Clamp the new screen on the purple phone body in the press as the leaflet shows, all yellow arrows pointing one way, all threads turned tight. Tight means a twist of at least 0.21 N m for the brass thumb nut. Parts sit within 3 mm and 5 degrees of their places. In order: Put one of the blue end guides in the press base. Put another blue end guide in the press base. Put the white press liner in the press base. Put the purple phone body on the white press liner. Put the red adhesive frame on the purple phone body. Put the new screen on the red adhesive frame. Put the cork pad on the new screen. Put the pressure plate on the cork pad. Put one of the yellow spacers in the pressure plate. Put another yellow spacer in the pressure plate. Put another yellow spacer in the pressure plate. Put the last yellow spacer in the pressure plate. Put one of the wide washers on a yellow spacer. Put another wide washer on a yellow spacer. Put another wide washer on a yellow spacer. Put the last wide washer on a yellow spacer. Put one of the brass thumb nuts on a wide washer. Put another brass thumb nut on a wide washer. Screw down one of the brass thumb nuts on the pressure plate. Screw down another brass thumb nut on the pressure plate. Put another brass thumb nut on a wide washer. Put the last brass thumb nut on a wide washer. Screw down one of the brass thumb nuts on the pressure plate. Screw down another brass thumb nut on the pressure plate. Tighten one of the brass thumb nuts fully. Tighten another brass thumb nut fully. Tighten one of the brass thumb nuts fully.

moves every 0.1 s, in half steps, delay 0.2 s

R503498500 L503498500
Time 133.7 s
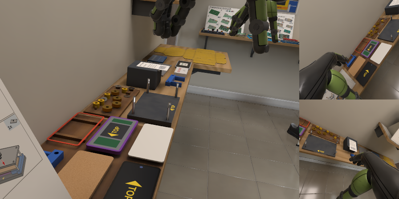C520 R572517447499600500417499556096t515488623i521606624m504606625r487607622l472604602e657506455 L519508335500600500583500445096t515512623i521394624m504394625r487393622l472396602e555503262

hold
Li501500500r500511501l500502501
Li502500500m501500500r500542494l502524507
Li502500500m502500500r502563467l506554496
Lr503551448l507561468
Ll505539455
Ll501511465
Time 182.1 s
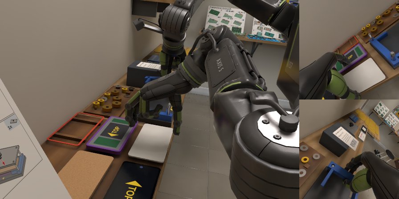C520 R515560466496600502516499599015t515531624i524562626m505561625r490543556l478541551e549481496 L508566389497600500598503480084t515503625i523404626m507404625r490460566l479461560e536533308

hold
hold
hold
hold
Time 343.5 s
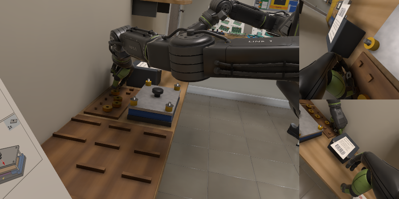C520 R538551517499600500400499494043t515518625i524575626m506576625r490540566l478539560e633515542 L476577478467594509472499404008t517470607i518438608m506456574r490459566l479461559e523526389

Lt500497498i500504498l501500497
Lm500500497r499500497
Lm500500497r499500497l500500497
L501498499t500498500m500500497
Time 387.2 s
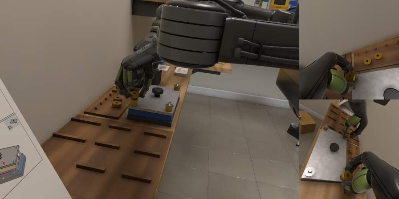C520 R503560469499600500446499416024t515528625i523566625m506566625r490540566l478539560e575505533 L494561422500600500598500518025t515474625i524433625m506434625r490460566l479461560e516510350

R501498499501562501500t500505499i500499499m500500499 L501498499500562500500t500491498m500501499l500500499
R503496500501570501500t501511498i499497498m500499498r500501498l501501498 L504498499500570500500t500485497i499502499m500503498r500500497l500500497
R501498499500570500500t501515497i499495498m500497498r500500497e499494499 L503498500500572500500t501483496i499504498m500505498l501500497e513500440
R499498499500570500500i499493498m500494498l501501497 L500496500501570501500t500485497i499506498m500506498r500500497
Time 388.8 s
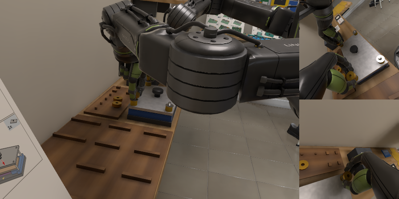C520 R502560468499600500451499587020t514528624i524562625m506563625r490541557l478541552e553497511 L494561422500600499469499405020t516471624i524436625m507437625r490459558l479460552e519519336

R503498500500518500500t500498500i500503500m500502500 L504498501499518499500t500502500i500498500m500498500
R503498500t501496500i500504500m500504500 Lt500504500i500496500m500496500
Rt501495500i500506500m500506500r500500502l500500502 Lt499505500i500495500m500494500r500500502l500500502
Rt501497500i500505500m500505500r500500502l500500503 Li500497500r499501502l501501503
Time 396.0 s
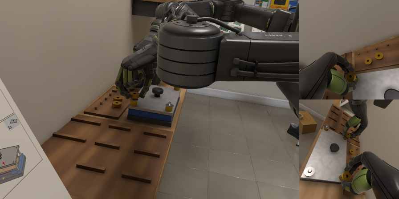C520 R502559468499600500447499415023t515525625i524564625m506562625r490541566l479539560e574504533 L493561422500600500598500519024t515475625i524437625m507436625r490459566l478460559e516517351

R501500496500506500500m500498499r499500497 L500498497500504500500r500500497l501500497
R501502496499514499500t501508499i499497500m500497499r499500497l500500497 L500498497500512500500i500505499m500506498r500500497
R503502497500534500500t501510498e507480501 L500498497500534500500l500500498
R501502499501556499500t502512497i499497499m500496499r500500497 L501498499500556500500r499500497l500500498
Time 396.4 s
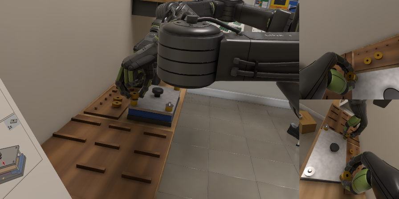C520 R502560468499600500446499416021t515527624i524564625m506562625r490540563l479539557e575504533 L494561422500600500598500518020t515471624i523437625m506436624r491459563l479460557e516517351

R503502497501568499500t503513496i499496498m500495498r500501497l501501498 L501498499501566501500i499504499l500500498e510496440
R503502497500570500500t503514496i499495498l501501498e501482496 L500498500503568500500r500500497l500499498
R500500497500570500500r500501497l500501498e491500494 L500498500501570499500
R500500497500572500500i500495499 L500498500500572500500r500499497l500499498
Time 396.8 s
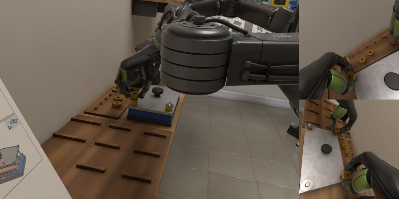C520 R503560469500600500420500441020t514529624i523564625m507562625r490541560l479539554e577498533 L494561422500600499598500482019t516471624i524438625m506436624r490460560l479460554e517516341

R500500497501578501500r500501498l500501499 L500498500500580500500e515488453
R500500497501586501500 L501498499503586500500
R500500497501588501500 L500498500503588500500
R499498499501586501500t504513497m499495498r500501499l500501499e440490450 L500498500501586499500r500498499l500499499
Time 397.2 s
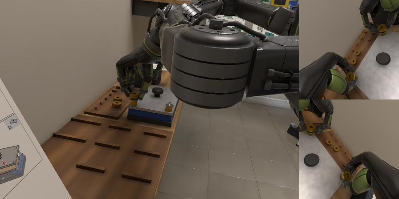C520 R503560469500600500400500491019t514529624i524564624m507562624r490542557l478540552e573498531 L494561422501600498574498433019t516472624i523438625m506436624r490459557l478459552e520516331

R499498499501586501500 L500498500501584499500
R499500499501588501500e438494437 L501498501503588500500
R499500499501590501500 L501498501501590501500
R500500500500592500500e448490430 L501498501500592500500t498486496
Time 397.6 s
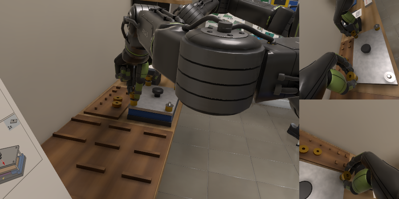C520 R503560469499600500415499552019t513528624i524563625m506562624r490543556l478542551e561496521 L494561422501600499520499402019t517472624i523438625m506437624r490457556l478458551e521517329

R500500500501594499500t505513496e455460420 L503498503499594499500m500504499
R500498500503574500500t502506499i500498500m500498500e469456431 L504498501500576500500t499494498i500502499m500502499
R500498500501542501500t500499500i500501500m500501500 L504498501500544500500t500501500i500499500m500499500
Rt500497500i500502500m500502500 L503498503499514499500t500503500i500498500m500498500
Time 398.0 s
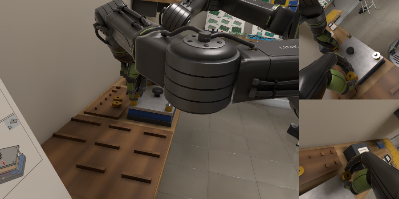C520 R503560469500600500466500594019t513528624i524563625m506562624r490543556l478542551e550492506 L494561422500600499454499411019t517471624i523437625m507437624r490457556l478458551e518520340

R500500500500498500500t501495500i500504500m500504500 L503498503499496499500t500504500i500496500m500496500
R500500500500468500500 L503498500500468500500t499504500i500496500m500496500
R501498501500432500500i500502500e527486538 L501498499499432501500
R503496500500412500500t501499500i500502500m500503500r500500503l500498504 L504496499499412501500t499501500i500498500r500501502l500501501
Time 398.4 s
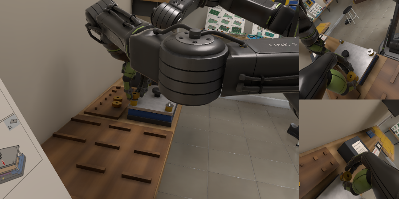C520 R502560469499600501483499598025t513525624i524566625m506565625r490543556l478542551e549490502 L494561422501600499440500420025t518475624i524435625m507434625r490457556l478458551e517521345

R504496499500410500500m500503500r500499504l500499503 L504496499500410500500t498500500i500498500m500498500r500502504l500502504
R503498500500412500500t501500500i500502500r500498507l501498506e552500564 L503498500501410499500r500501503l501503504
R500498500500414500500r500499504l500499503 L501500501500412500500r500501506l501501505
R500498500500414500500t501500500r500501503l500500503 L501498501500416500500t499500500m500499501e505496486
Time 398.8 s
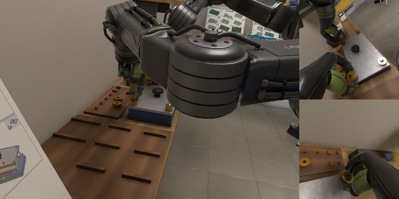C520 R502560468500600501431499573031t514523624i524569625m506569625r490542559l478540553e556488513 L494561422500600499493499400031t517477624i524431625m507431625r490458558l478459552e520519332

R500498500499414501500r500500502l500500502 L500498500501414501500r500501504l500500503
R503498500497414500500e557516550 L500498500501412501500i500499500
R503500500499414499500e547500532 L500498500500414500500r500500502l500500502
R501496501500424500500r500499501l501500501 L501496499500422500500
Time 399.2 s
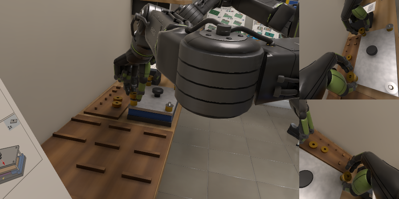C520 R502560468499600501401499516032t515523624i524570625m506570625r490542563l478540557e568490525 L494561422501600499554499416032t515477624i524430625m507429625r490460564l479460557e521517328

R500496500499434501500r500499501 L501498499500430500500
R501498499497436500500r500499502 L500498497500434500500e485494555
R500498497497436500500l500500501e504534513 L500500497497434500500r500500501
R499496499500434500500e497560514 L501498499497434500500
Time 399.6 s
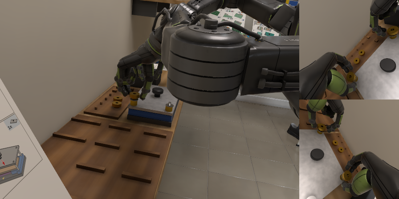C520 R503560468499600501409500459032t515523624i524570625m506570625r490540565l479539559e576491530 L494561422500600501592500460033t515477624i524430625m507429625r490460565l478461559e519517335

R501498499500436500500t500504500i500497500m501496500e489574509 L501498499500438500500t500495500i500503500m500505500
R504500499500454500500t500509500i500492500 L501498499500454500500i500509500
R504498499499474501500t500504500i500497500m500496500 L503498497499476499500t500495500i500506501m500506500
R503496497500494500500t500498500i500497500m500496500 L503498497499494499500t500501500i500504500m500506500
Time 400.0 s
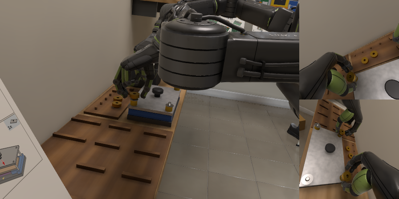C520 R502560468500600500437500422031t515524624i524569625m506569625r490540566l479539560e575502533 L493561422500600501600500507031t515476624i524430625m507430626r490460566l478460559e516516347

R500498497500510500500i500501500m500496500 L501498496500510500500t500498500i500499500m500501500
R500498497501532501500t501505499i500498500m500499500r500500499e507478501 L500498497500534500500t500493498i500502499m500502498r500500498l501500499
R501498499501556501500t501511498i499497499m500498499r500500497l500500497 L501500499500556500500t501487497i499504499m499504498r500500497l501500497
R503496497500566500500t501508499i499498500m500500499 L503498497500566500500t500487497m499505498
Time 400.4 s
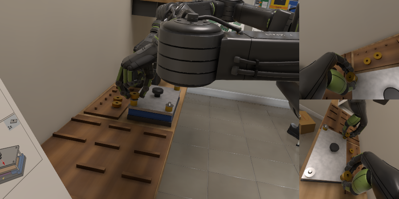C520 R503560468499600499444499417025t515525624i524565625m507564625r490540566l479539560e575504533 L494561422500600500599500515023t515474625i524436625m507436626r490460566l478460559e516516350

R501498496500568500500t501507499m500498499r500500497e500484497 L500498497500568500500t500487497i499504499m500505498r500500497
R500498497501570499500t502508498i500497499r500500497l501501498e490496493 L500498497501570501500r500500497l500500498
R500496497501572501500t503510498i500495499m499496499r500500497l501501498 L500498497501572501500t499486496i499506498m500507497l500500498e516498443
R499496499501580501500t503511497m499495498r500500497l501501498 L500498497501580499500m500507498r500500497l500499498e516490449
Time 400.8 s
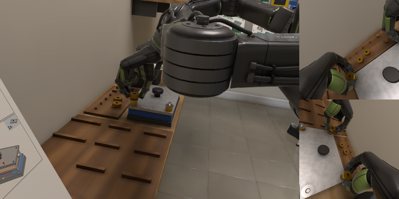C520 R503560469499600500413499450022t514528624i523565625m507564625r490540563l479540557e577498533 L494561423501600499595499470020t517471624i523437625m506436625r490460563l479460557e518516339

R499496499501588501500t503512497i499495499r500500497l500500498 L499498499501588499500t498486496l500499498
R497496497501588501500t503513497i499494498m500495498l500500498 L499498499503588500500r499500497l500499498e510500476
R499496499501586501500i499495498r500501497l500500498 L499498499503586500500
R499496499501586501500l500501498 L499498499501586501500i500505499r500499498l500499498
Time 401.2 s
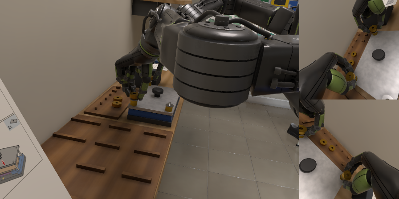C520 R503560469499600500400499507021t514528624i524564625m506563625r491540560l479541554e571497529 L494561422501600499563498422019t516472624i523438625m506437625r491460560l479460554e521515329

R499496499501588499500t503514496 L500498500501588501500
R499496499501590499500m500496498r499501499l500501499e441498434 L499498501503590500500e487546548
R500496500501592499500e447496432 L499498501501592499500t497486496r500499499
R500496500503594500500e454474424 L500498500501594499500m499506498
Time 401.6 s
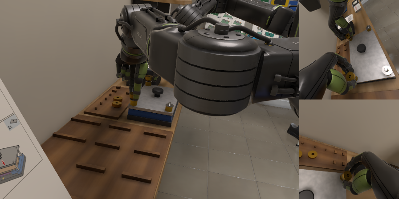C520 R503560469499600500430500571021t514528624i524563625m506563624r491541557l479541552e555496514 L494561422500600498495498400019t516472624i524438625m507437625r490459557l478458552e520521333

R500496500503576500500t502506499i500498500m500498500e468462433 L501498501500576500500t499494498i499502499m500503499
R500496500503542500500t500499500i500501500m500499500r501500500e487470462 L500498503501544501500t500501500i500499500m501500500r500501501
R501496501500518500500t500497500i500502500m500502500 L500498503501518501500t500503500i500498500m500498500
Rt501495500i500505500m500504500 Lt499504500i500496500m500496500
